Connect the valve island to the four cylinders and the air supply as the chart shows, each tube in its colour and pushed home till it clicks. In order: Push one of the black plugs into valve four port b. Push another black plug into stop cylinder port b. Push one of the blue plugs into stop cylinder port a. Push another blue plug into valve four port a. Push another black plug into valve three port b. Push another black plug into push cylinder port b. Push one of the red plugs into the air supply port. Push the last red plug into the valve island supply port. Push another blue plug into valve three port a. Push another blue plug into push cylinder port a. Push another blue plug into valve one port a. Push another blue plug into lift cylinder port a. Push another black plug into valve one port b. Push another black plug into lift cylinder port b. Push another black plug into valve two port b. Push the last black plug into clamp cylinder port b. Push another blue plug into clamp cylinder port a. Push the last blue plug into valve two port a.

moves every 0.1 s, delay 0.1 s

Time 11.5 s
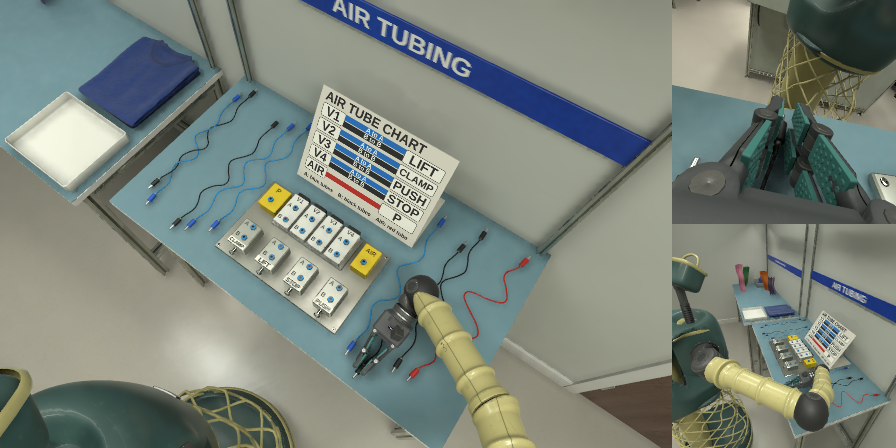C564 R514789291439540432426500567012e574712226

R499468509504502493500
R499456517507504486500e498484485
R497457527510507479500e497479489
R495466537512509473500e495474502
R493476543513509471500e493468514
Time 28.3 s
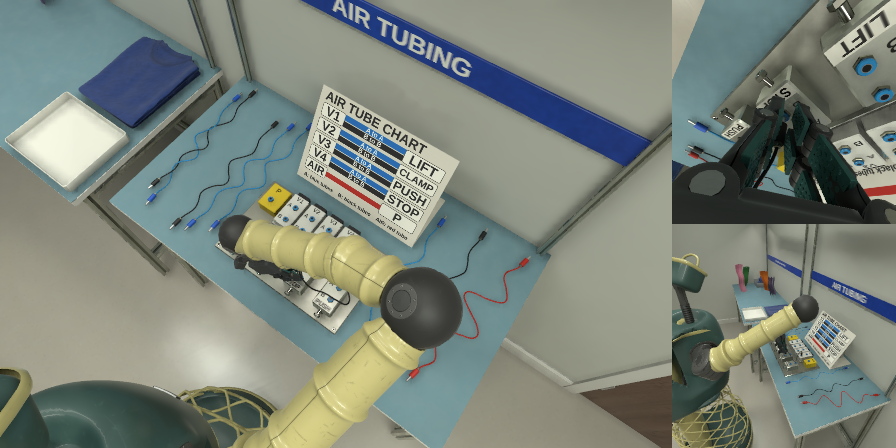C564 R468774346541591494512501599012e528657292

R500510500500500500500
R500510500
R500510500
R500509500
R500508499
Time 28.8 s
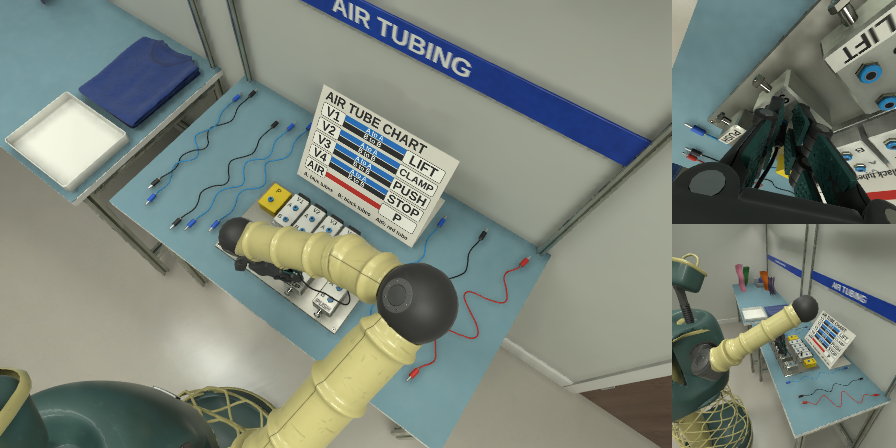C564 R468777346542591494512501599012e527658295

hold
hold
R500504499
R500500500500500502515
R500499500500500502510
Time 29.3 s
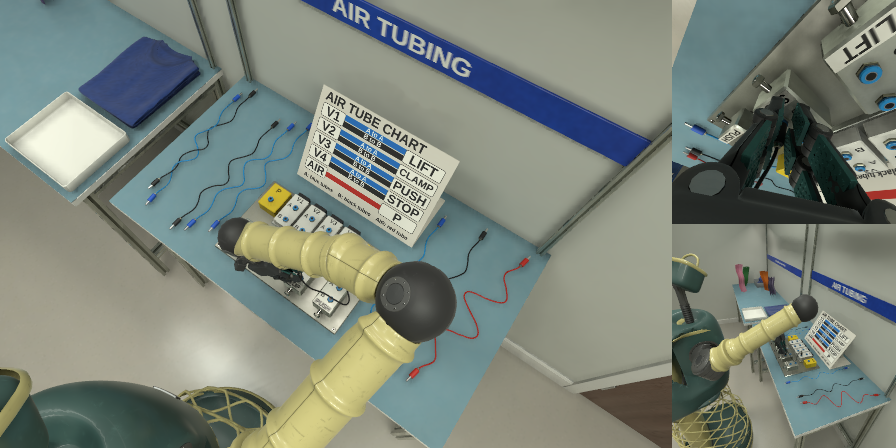C564 R468777346542590494512501599012e527658295

hold
hold
R499499500
R498493500
R496484500
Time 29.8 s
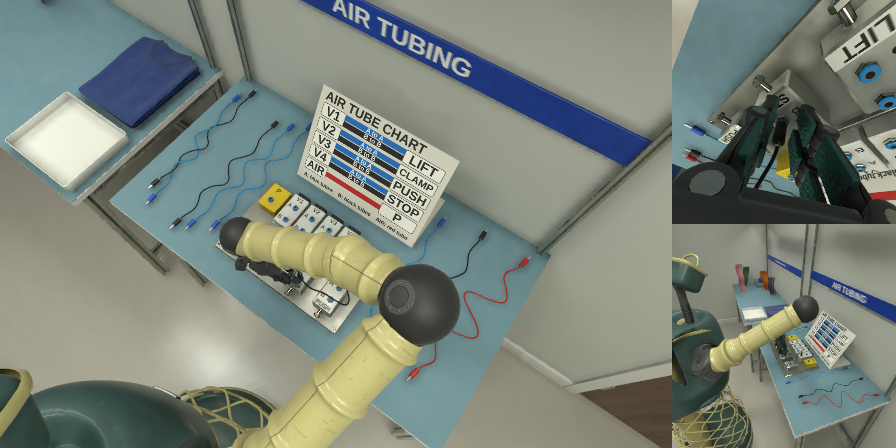C564 R468777346541591494512501599022e528658293

R494467500501500501500e501487485
R493450500502500502500e504481475
R496441499503499504500e509479464
R500439498504497506500e516483456
R508442496505495509500e528494448
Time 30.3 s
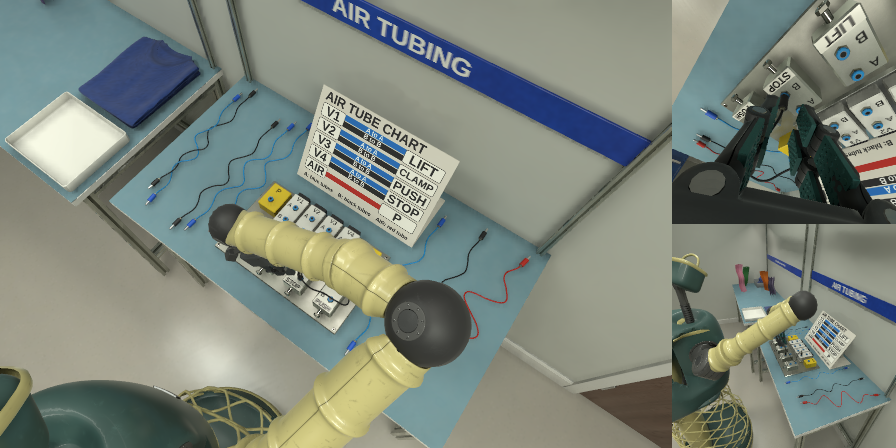C564 R466753346537593498511497599022e531649277

R516449492505493512500
R523461488503490514500
R526471484500487516500
R528481480496485517500
R531488475493483517500
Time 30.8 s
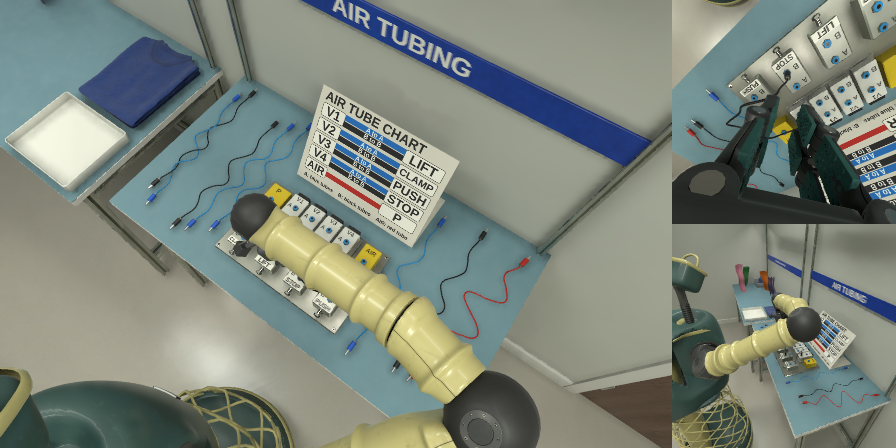C564 R476731340512599508494493600022e553660246

R533496471490480517500
R534501467488479518500
R533505463487479518500
R532509459487479518500
R531516460487479520500
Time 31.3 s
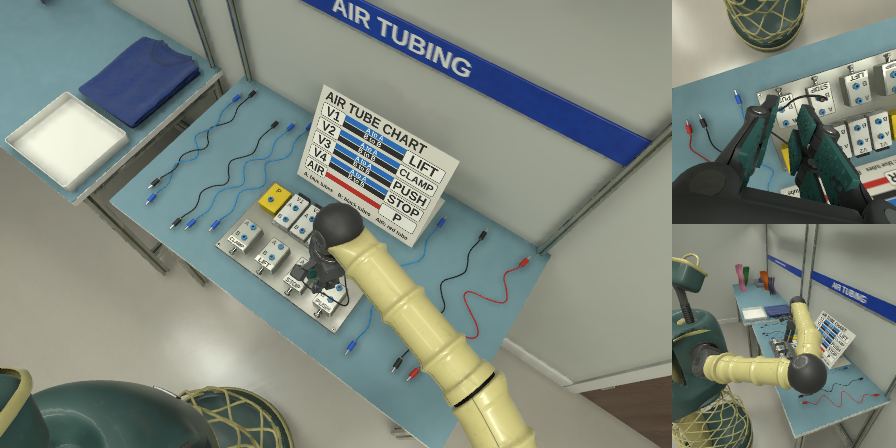C564 R493730322479597488458502591022e568685224

R528525465486480521500
R525538475484482521500
R522548485482484521515
R518555493482486519500
R515558498482488516500
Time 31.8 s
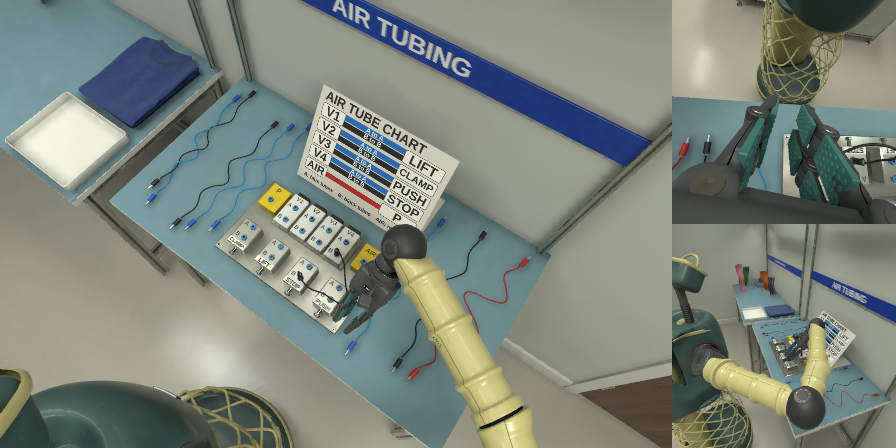C564 R507748308453575453430500572029e572702222

R510557499484490513500
R506553500487492510500e501520532
R502542498492495506500
R499530497496497503500
R498517497
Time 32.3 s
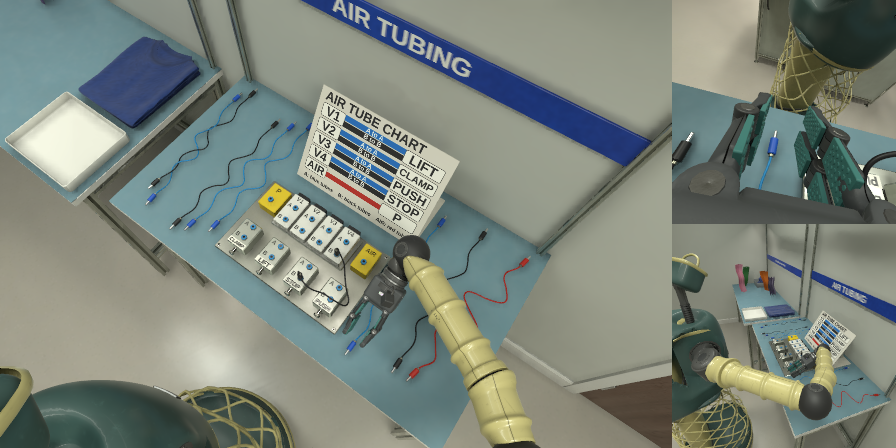C564 R511775307448550431420500561037e573711237

R498508499
hold
R500500500500500500500
hold
hold
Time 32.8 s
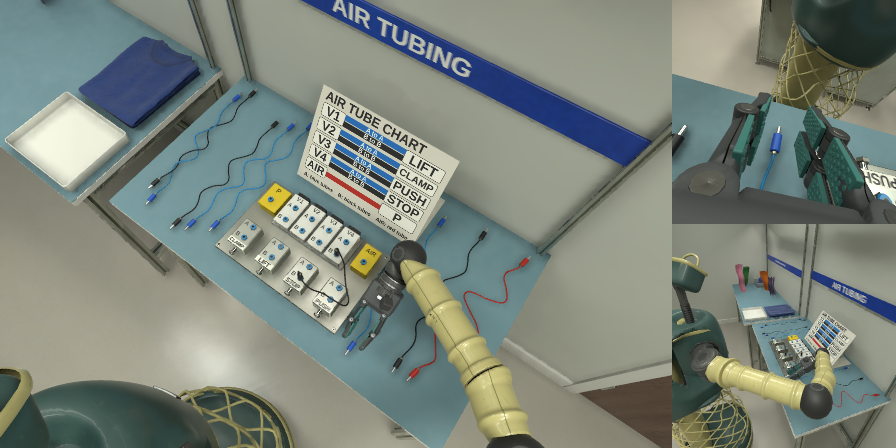C564 R511778306448550431420500560037e573711237

R497505499500500500492
R496511498500500500490
R495516497
R495519497500500500497
R496518498
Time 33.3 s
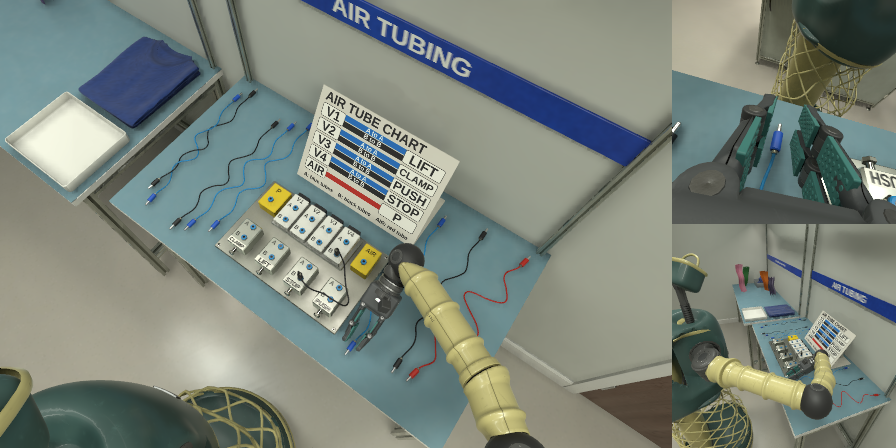C564 R509782306448549430420500560027e573713238

R498514499
R499510500
R499507500
hold
R500501500500500499497
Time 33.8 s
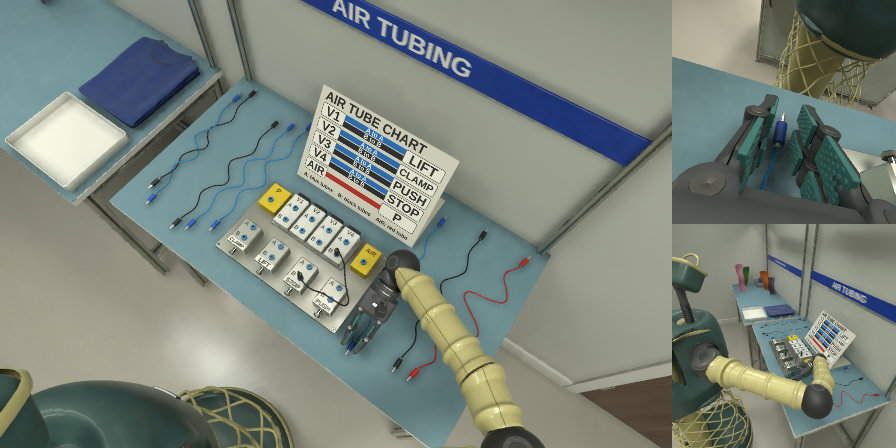C564 R508789305448549430420500560024e573715240

R500501500500500500490
R500501500500500500478
hold
hold
hold
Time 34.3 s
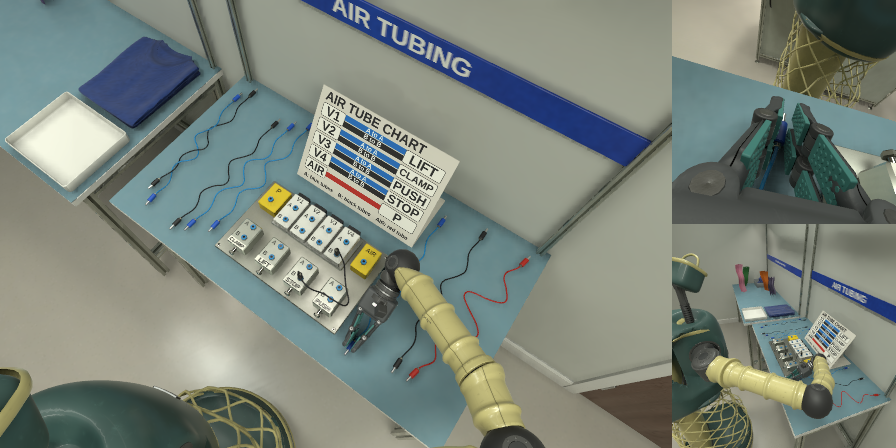C564 R508789305448549430420500560013e573715240

hold
R500494500
R500484500500501499500
R497465500500505496500
R495448501500508493500
R493438501500512490500
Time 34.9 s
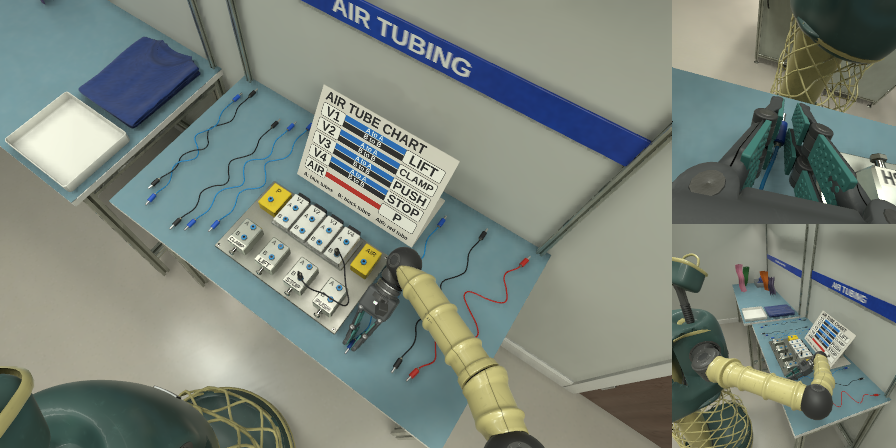C564 R508779305447552433423503564012e573710234

R491436501500516488500
R489437499500518485500
R488439497499520483500
R486444493499521481500
R485451491499522479500
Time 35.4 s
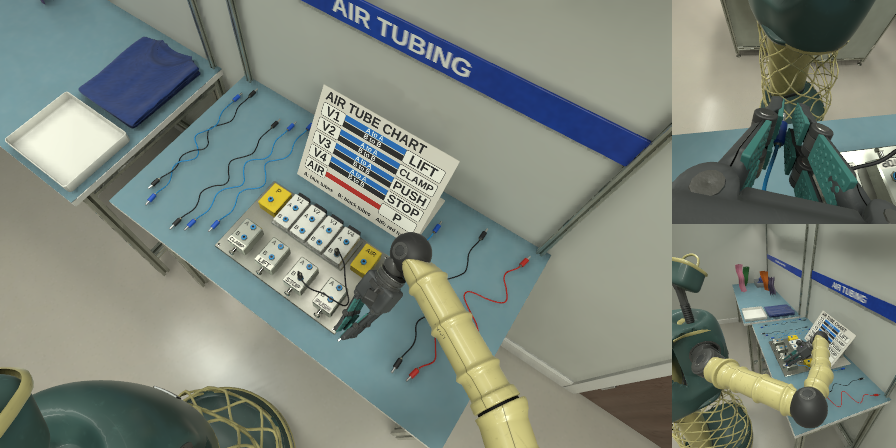C564 R504749305445565449446519582012e572701221

R484461489498523476500
R483470490497523475500
R482479497497523476500
R482486506497524477500
R482492518497526478500e489466520
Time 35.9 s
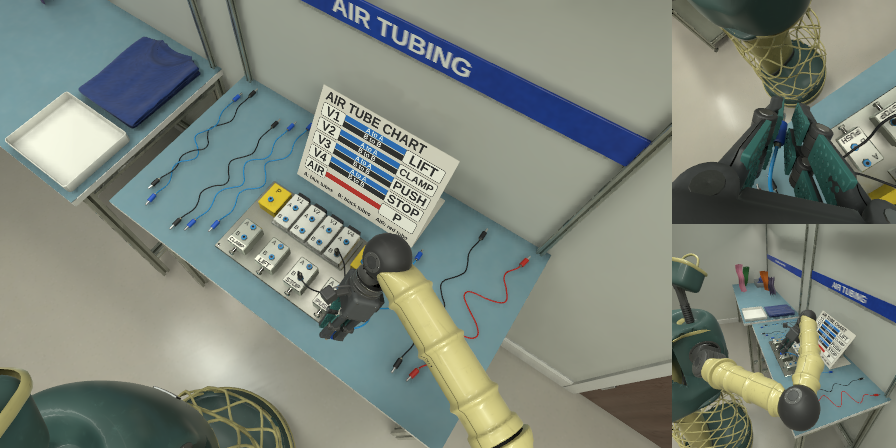C564 R494729301463587468503536593012e568686213

R483496529497527480500
R484499539497527482500
R486500546497527483500
R487502549497527484500
R488504550497526485500
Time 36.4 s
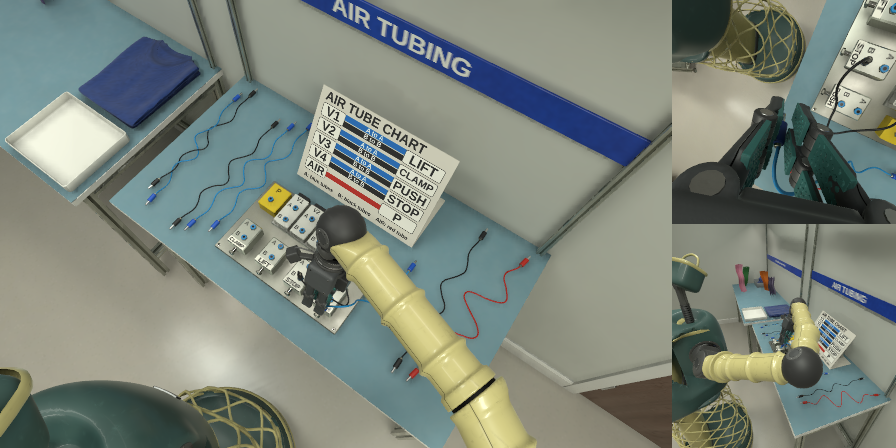C564 R487728317480595474554533577012e560667230

R490507551496526485500
R491510551495526486500
R491514549494526487500
R492519546492526487500
R494527540490527487500
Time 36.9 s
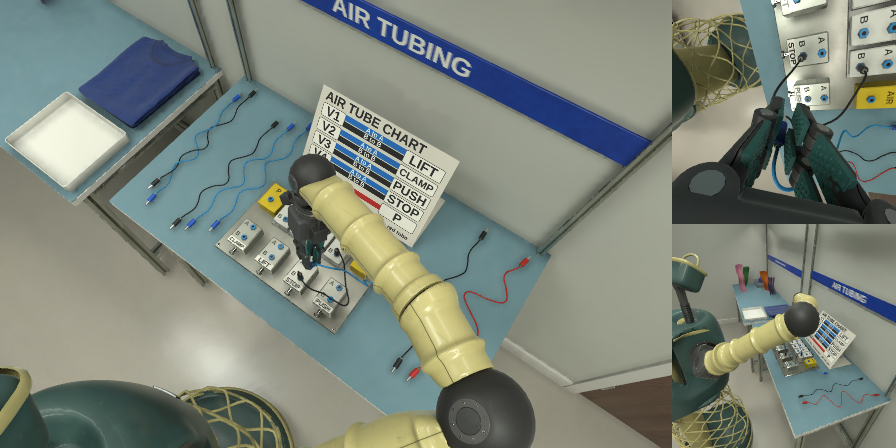C564 R482733346494595469593517533012e537647265

R495536533488526488500
R498545522489523490500
R500549511490518493500
R500542503493511496500
R500532500497505498500
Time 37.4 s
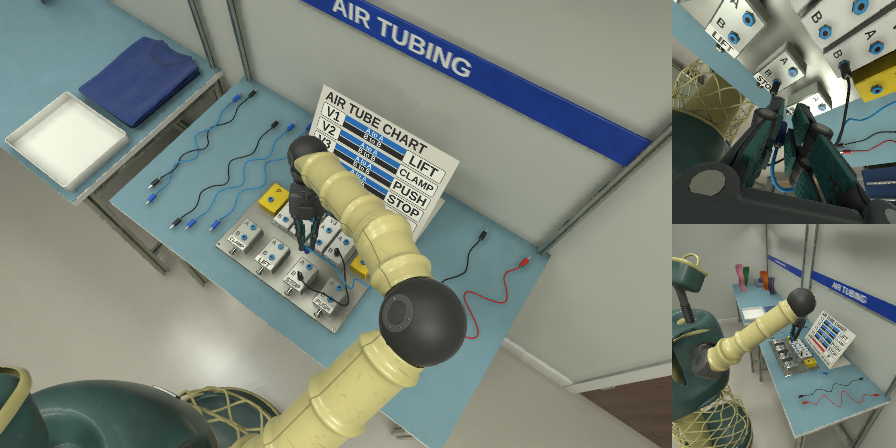C564 R480755359494587451600502491012e526652289

R500518500499502499500
R500508500
R500503500
hold
hold
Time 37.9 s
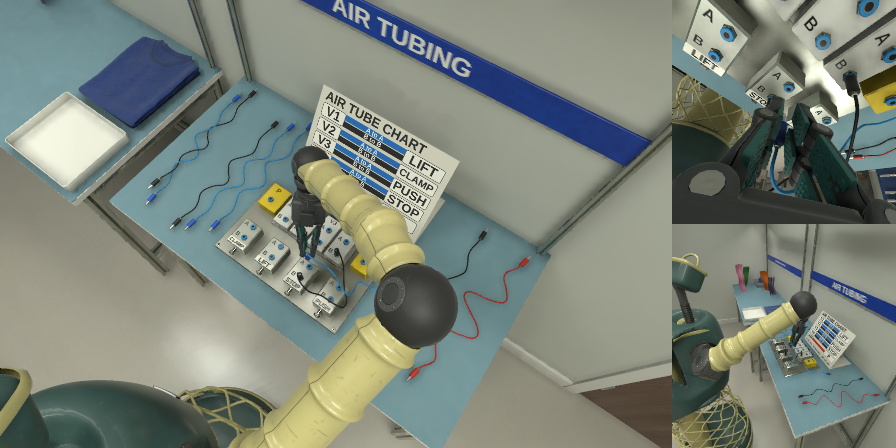C564 R480762359494586450599500488012e526654292

hold
hold
hold
hold
hold
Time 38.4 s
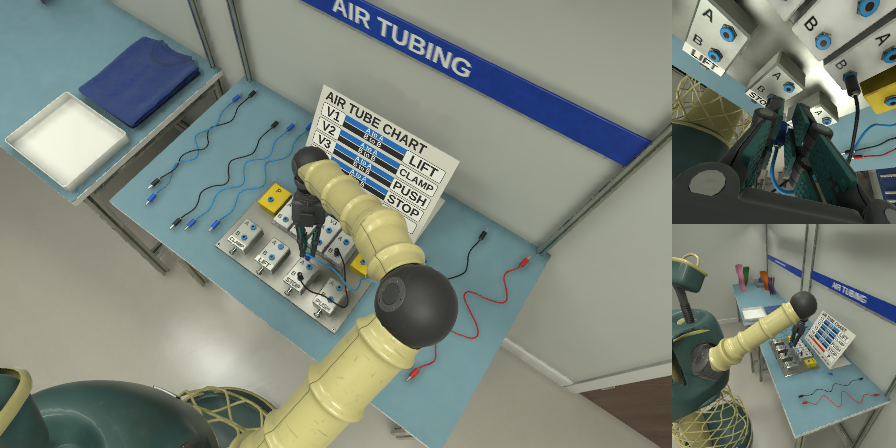C564 R480762359494586450599500488012e526654292

hold
hold
R499507500
R499514500
R500518501
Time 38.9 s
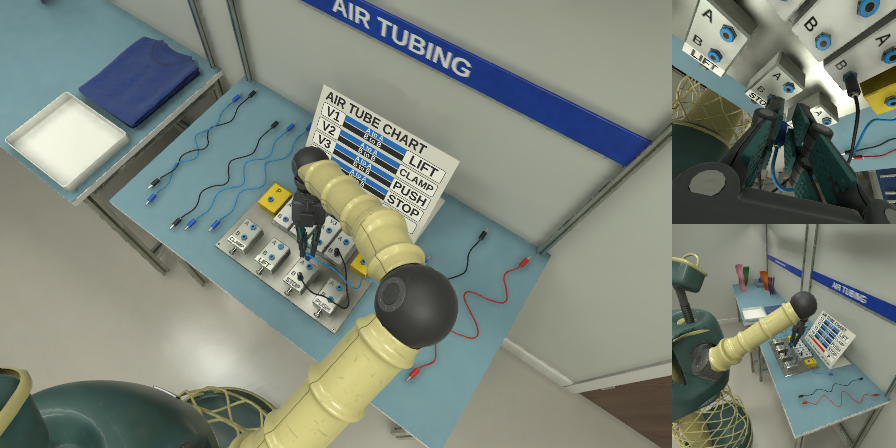C564 R480764359494586450599500488012e526655293

R500519501
R500516500
R500511500
R500508500
R499507500
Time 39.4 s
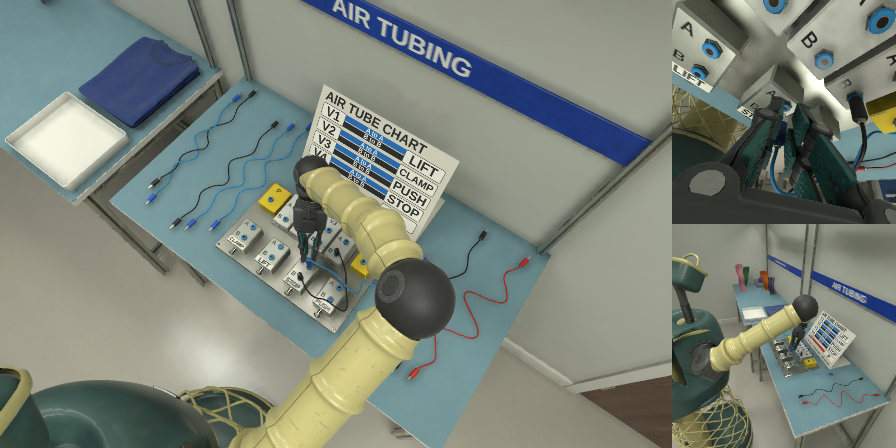C564 R480772359494586450599500488012e527659296

R499506500
R500505500
R500503499
hold
hold
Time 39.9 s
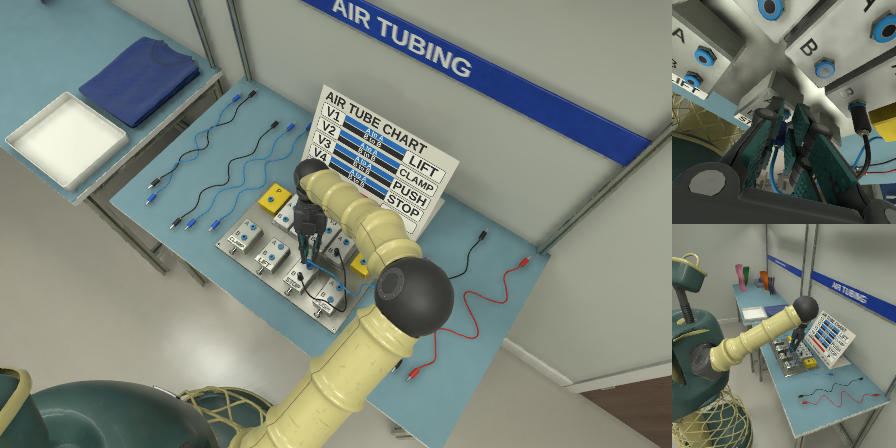C564 R480775359494586450599500488012e527660297

R499504500
R499508500
R499510500
R499510499
R499511499
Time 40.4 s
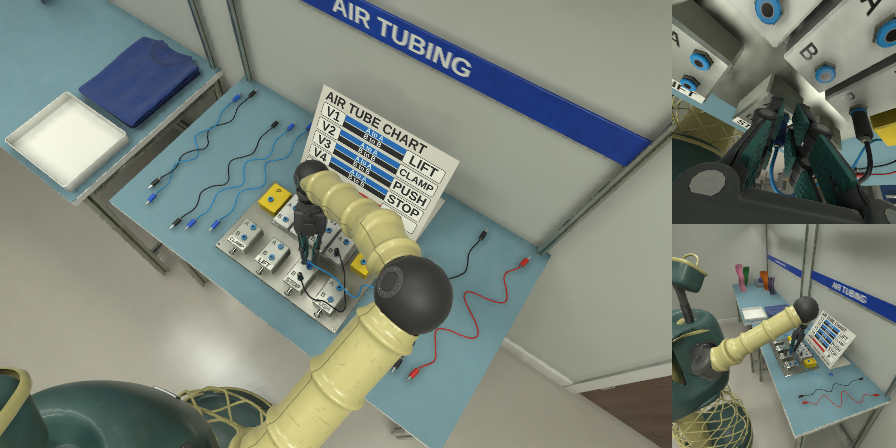C564 R480777359494586449599500488012e526661298

R500509499
hold
hold
R499502500
R499497500
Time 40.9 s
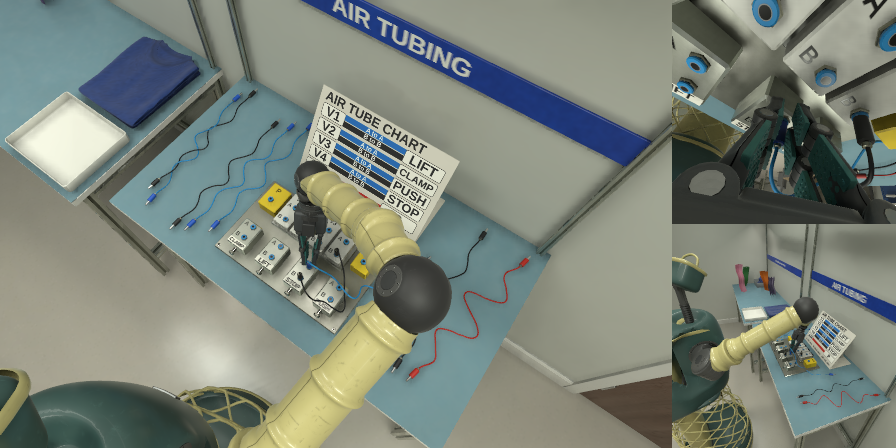C564 R480778359494586449599500488012e526662299

R499496500
R499496500
hold
hold
R499501500
R499506500
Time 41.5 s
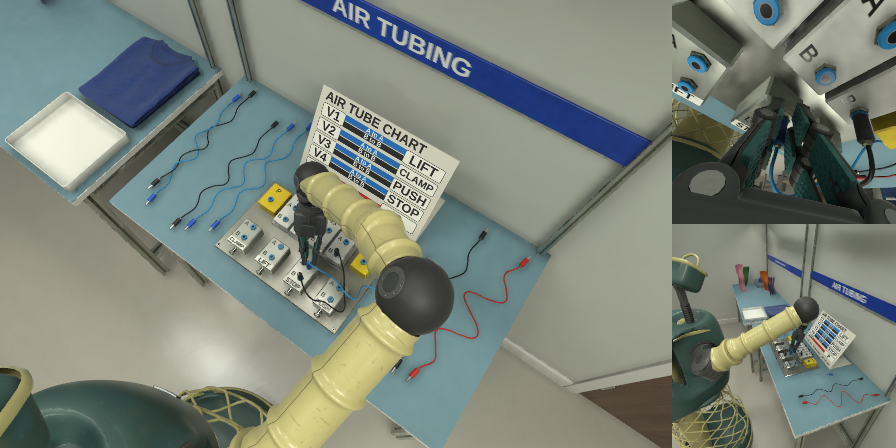C564 R480777359494586450599500488012e527661298

R499507500
hold
hold
R499503500
R499500500501501500514
R499499500501501500510
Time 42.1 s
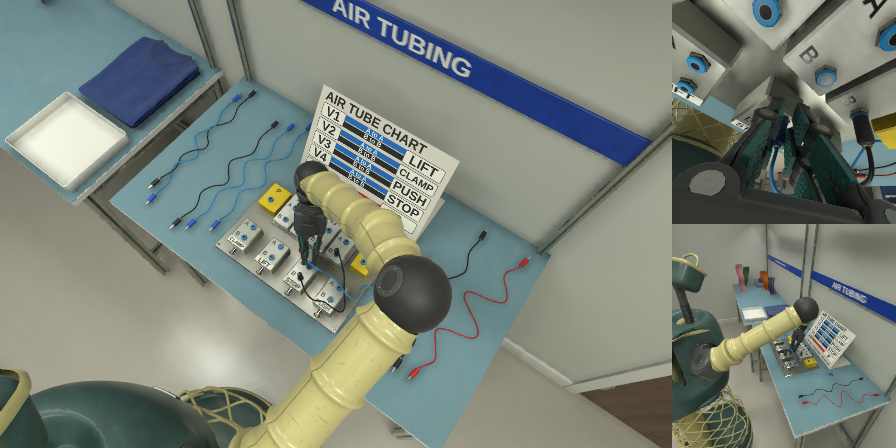C564 R480777359494586449599500488012e527662298

hold
R500500499
R500499500
R500494501
R500485503
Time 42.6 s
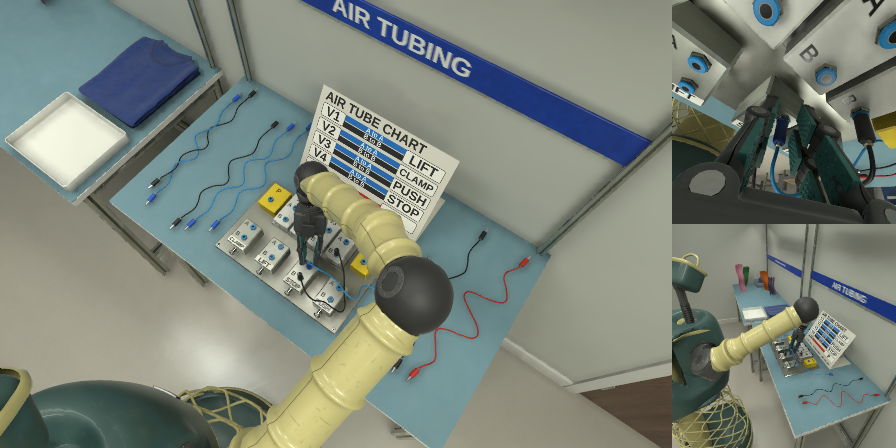C564 R480777360494586450599500487023e527661298

R499468504503500499500
R499453504507500498500
R499444501511500496500
R499442499514500495500
R501443498517500494500
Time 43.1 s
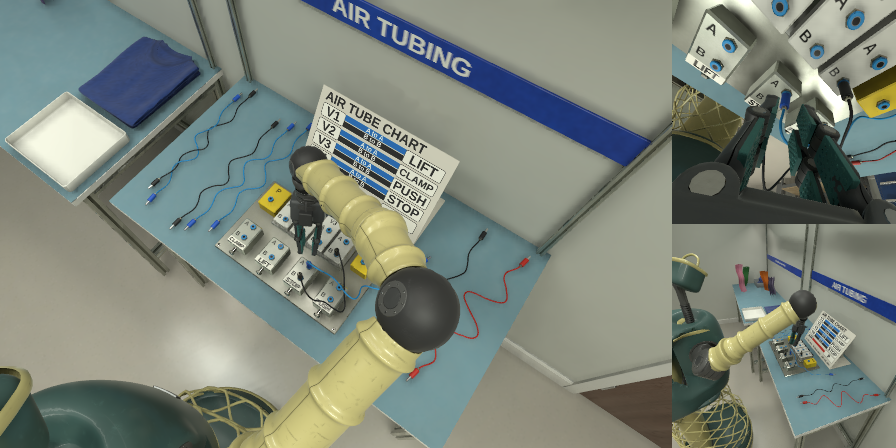C564 R480755361497592461599497487023e525646283

R505445498520500492500
R511450499523500490500
R519455501525500488500
R531466503526502488500
R541478504527504488500
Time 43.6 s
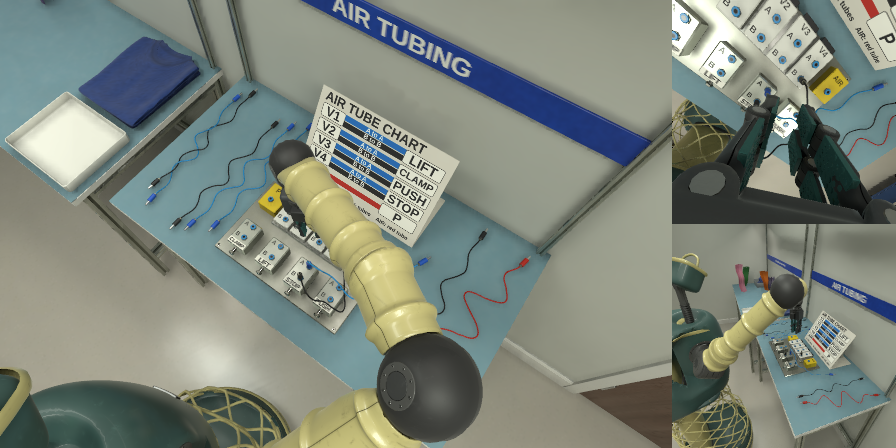C564 R487729361515599501597485483023e524630254

R549491502527508491500
R552500499526511494500e507497454
R552508496525514495500e506499461
R550513494523515496500e505500470
R545518493521515496500e506502480
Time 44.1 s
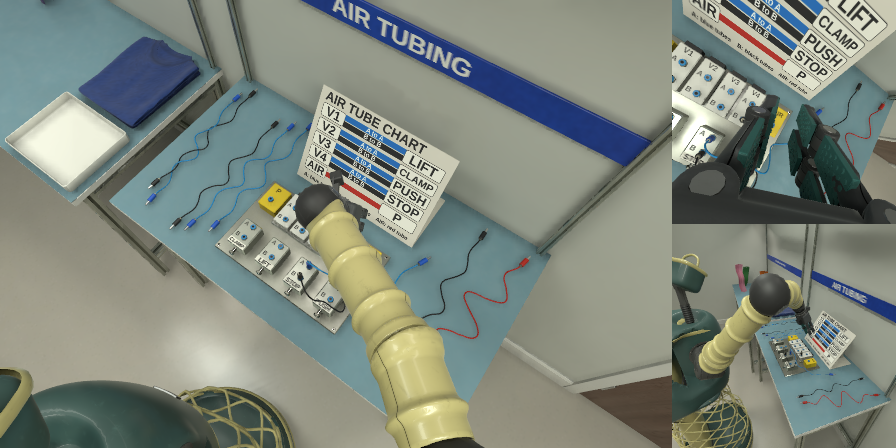C564 R513727360533585541589486457023e528628231

R541521491520516495500e509506490
R537526491519516494500e515513500
R535530491518516492515e523522509
R534537491517516490500
R531542491516515489500
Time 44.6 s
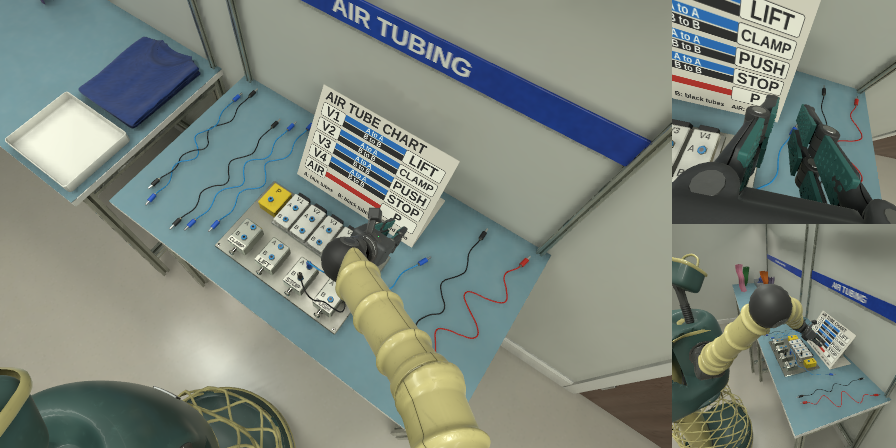C564 R532738356553565555574496433025e534634230

R526544493513512489500
R521543496510510490500
R515537499506507492500
R509529501503504495500
R505517501
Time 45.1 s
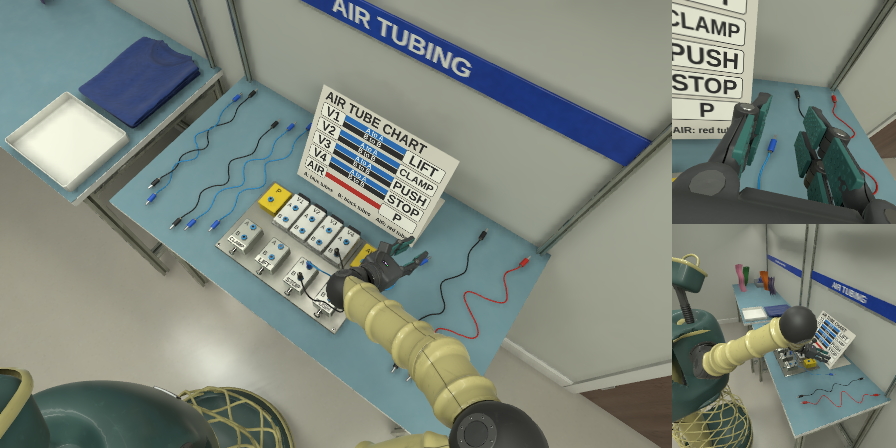C564 R545759353573543554559500419038e546651247

R502507500
R500502500
R500501500
hold
hold
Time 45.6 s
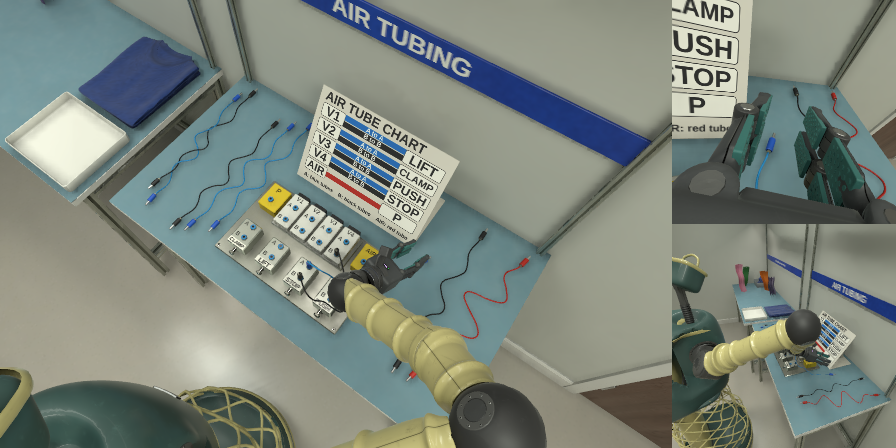C564 R546764353574541553558500419038e548654251

R502506502501501500492e500502507
R506513505501502500500
R510521508500503500500
R512526509500503500500
R513529509500503500500
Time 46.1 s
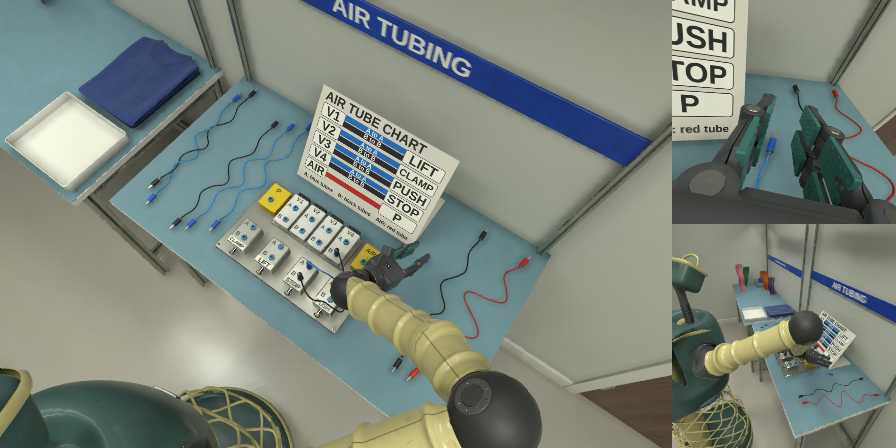C564 R550771356576540551555501417030e549660259

R513529509500503500497
R511527508500503500500e502517521
R508524506500502500500e501515519
R504520504
R501517501500500500496
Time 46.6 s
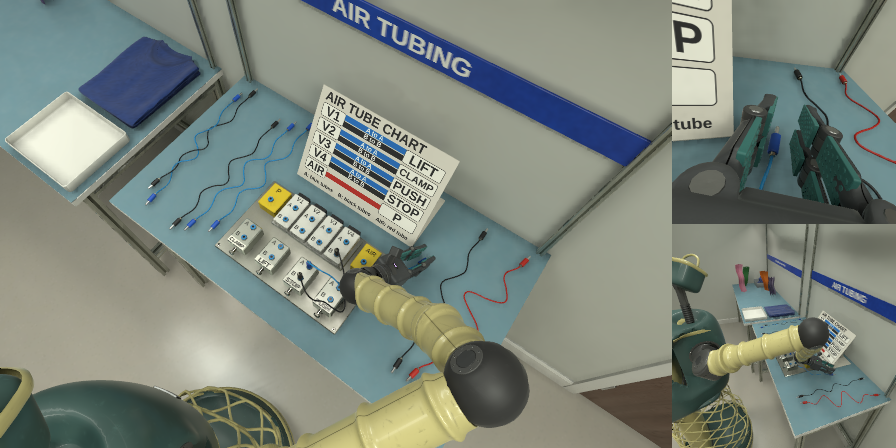C564 R556784359579540547551500414027e550668268

R500513500
R499509499
R499505499
hold
hold
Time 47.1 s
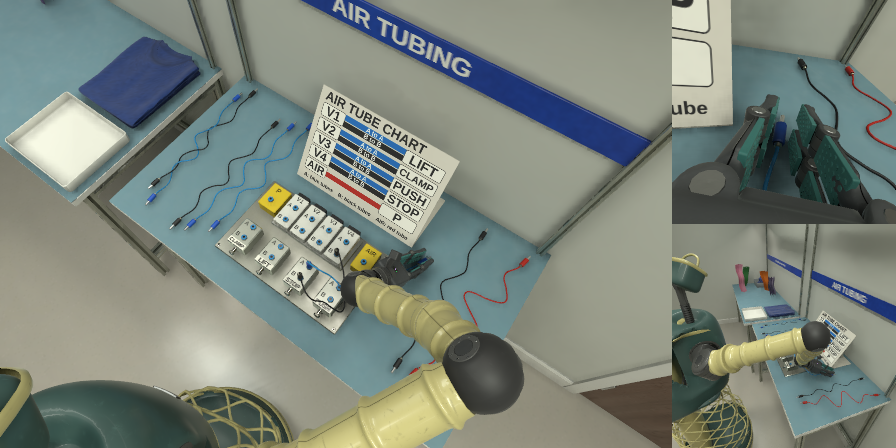C564 R556790360579540547551500414023e551672272

R499502500499500501477
hold
hold
hold
hold
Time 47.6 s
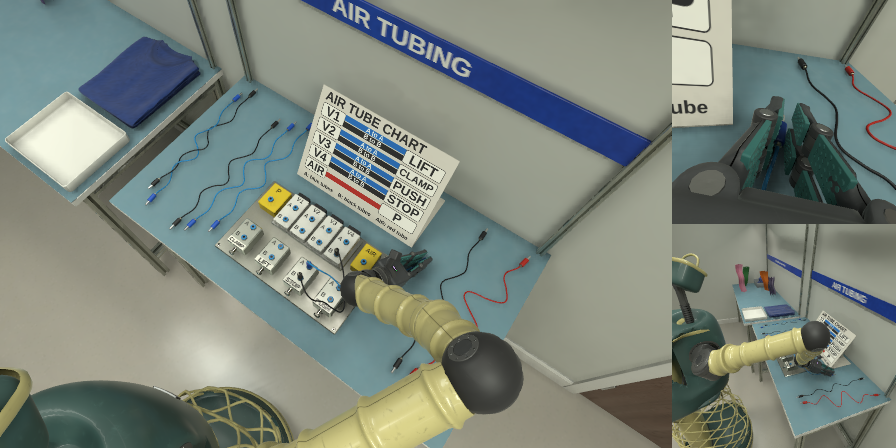C564 R556790360579540547551500414012e551672272

hold
R500495500
R499486500
R497468500498498503500e495474478
R495452501495496505500
R493442503493495506500
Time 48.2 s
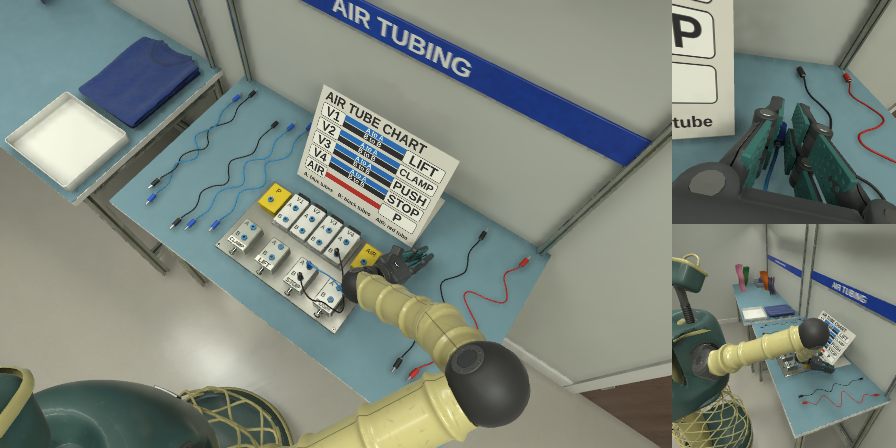C564 R556781360576544547553500415012e550667267

R490442504491494507500
R487443505489493509500
R484443506488491511500
R479446506487490511500
R474452507486489511500
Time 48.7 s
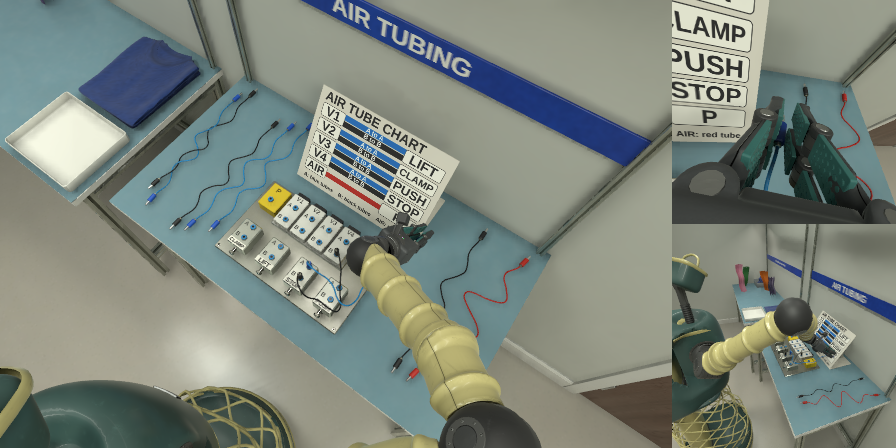C564 R547748363559566547566494425012e539640242

R468459508486488512500
R464467509485487513500
R459475509483486514500e500500500
R456483510481484514500
R456491511480481514500
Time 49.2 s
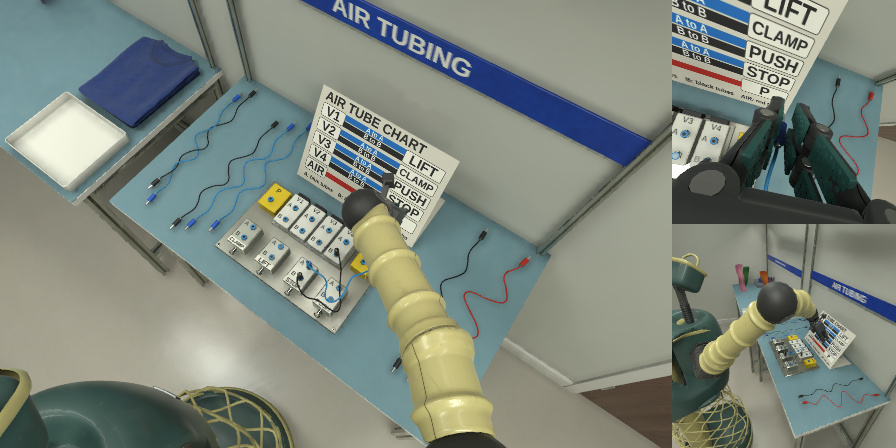C564 R527731367530589535584492447012e533634239

R458496511478480513500
R464501511477479512500
R469505511476479511500
R475512511475479509500
R480518510474479506500
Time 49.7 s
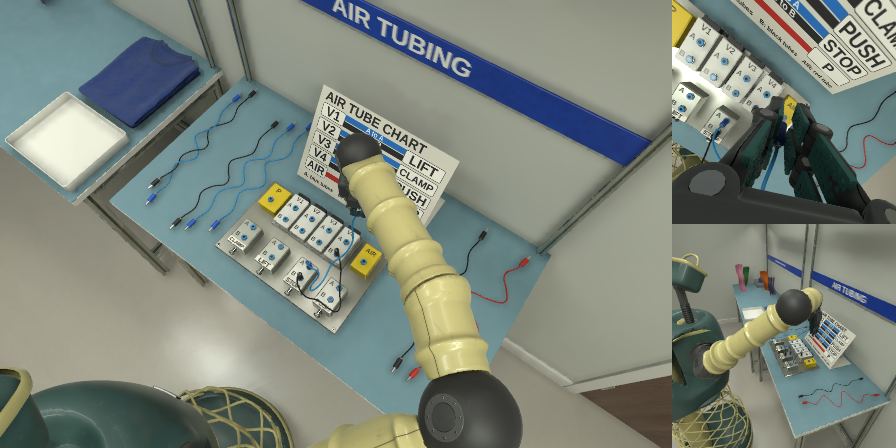C564 R509731373502600500599498485012e536643260

R484530509474481503500
R487541508476483501500
R492549505481487500500
R496550502486492499500
R499542500492496498500
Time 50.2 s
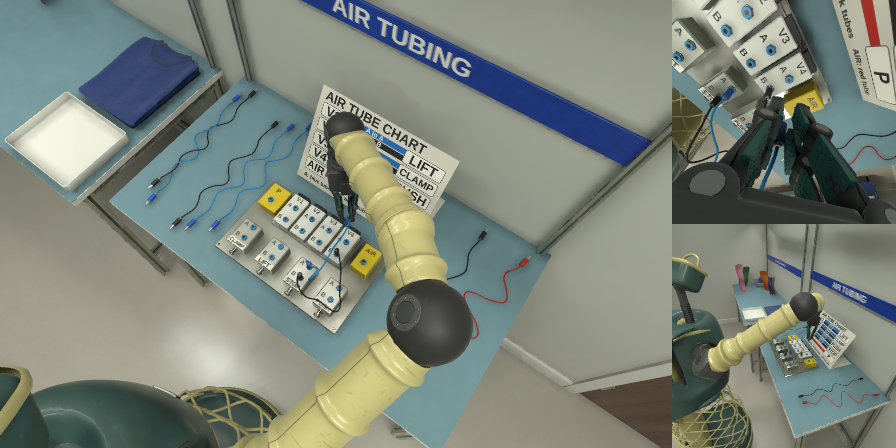C564 R504750377503594465599501512012e530653285

R499530501497498499500
R499517500
R500508499
hold
hold
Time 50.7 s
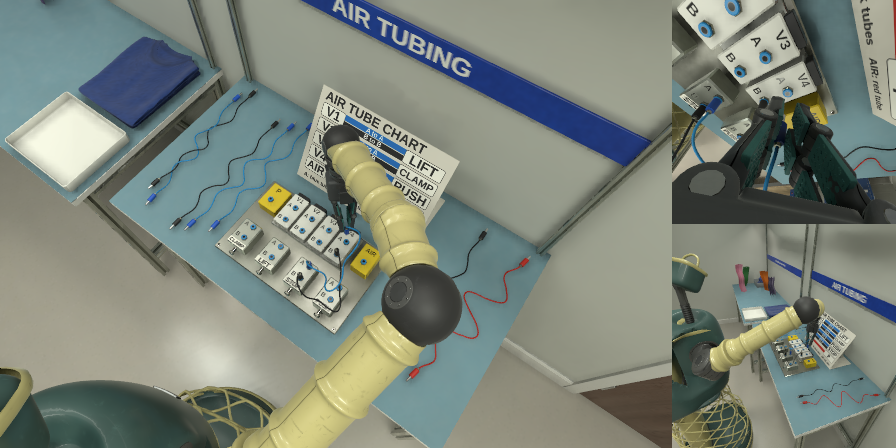C564 R504762377505592461599501514012e529660294

hold
hold
R500507501499500500500
R500515501
R500519501
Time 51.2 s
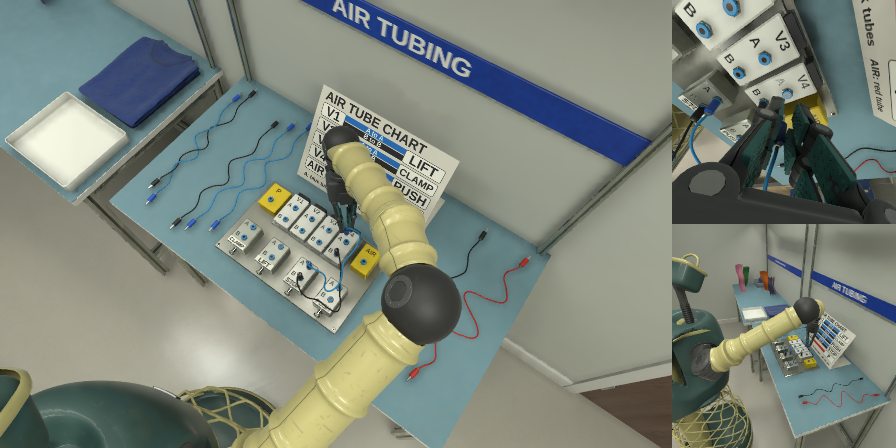C564 R504765377505591460599501514012e529661295

R500518500
R499515500
R499512500
R500509500
R500507500
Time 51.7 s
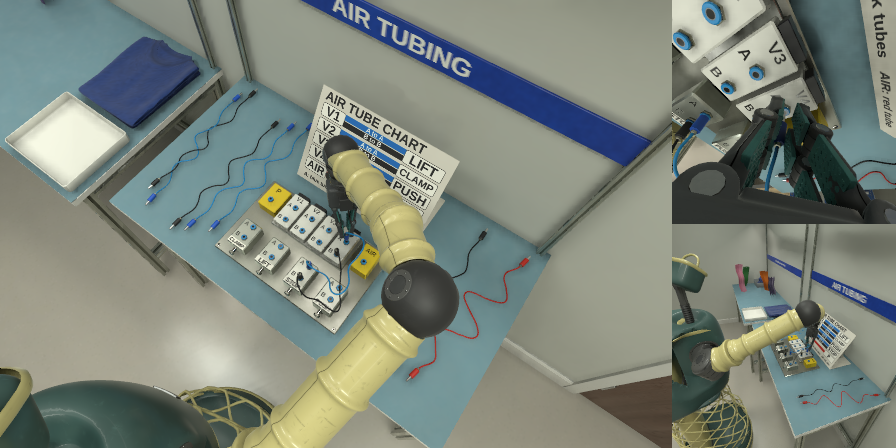C564 R504772377505591460599501514012e529664297

R500506500
R499505500
hold
hold
hold
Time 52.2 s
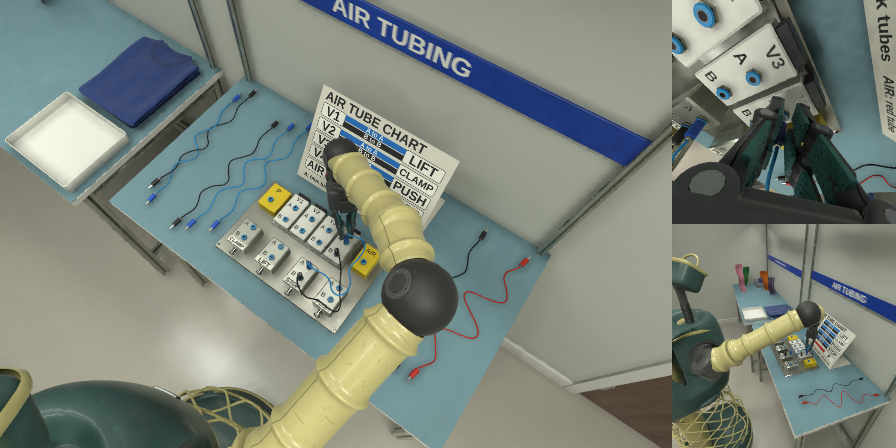C564 R504774377505591460599501514012e530666298

hold
R500505500
R500509500
R499510500
R499510500
R500511500
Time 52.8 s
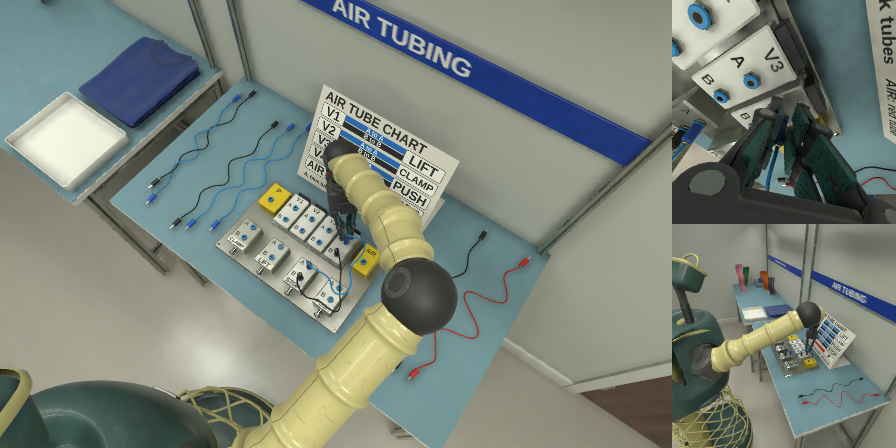C564 R504776377505591459599501514012e529667300

R500510500
hold
hold
R500503499
R500497500
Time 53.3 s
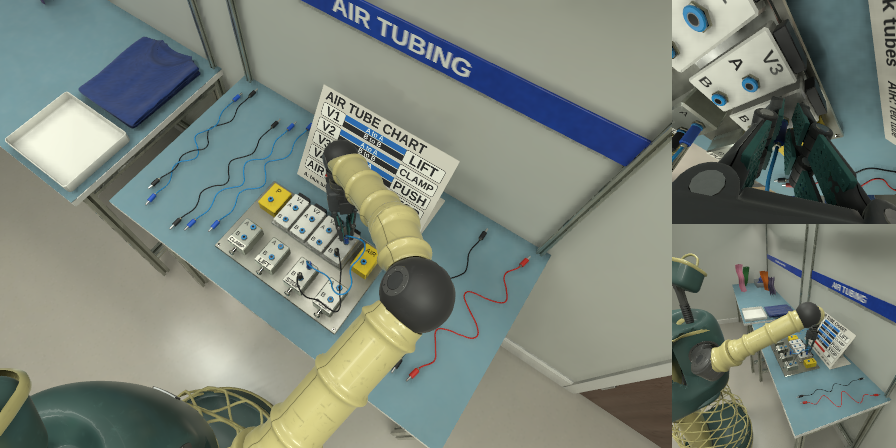C564 R504777377505591459599501514012e529667300

R499496500501500500500
R499496500
hold
hold
R499501500
R499506500
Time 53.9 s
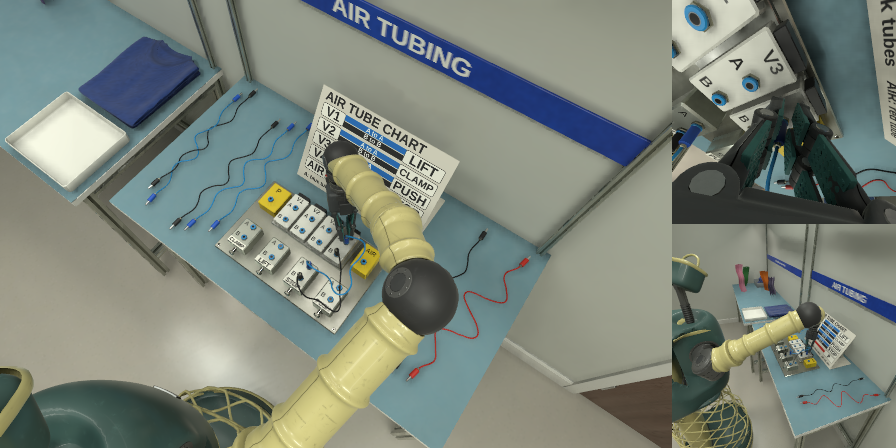C564 R504777377505591460599501515012e530667299

R499507500
hold
hold
R500503500
R500500500501501500514
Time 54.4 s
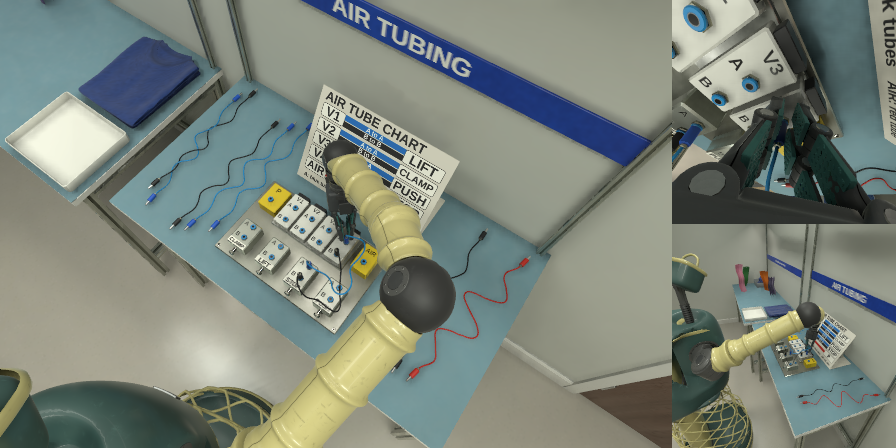C564 R504777377506591459599500515012e529667300

R500499500501501500510
hold
hold
R499499500
R499494501
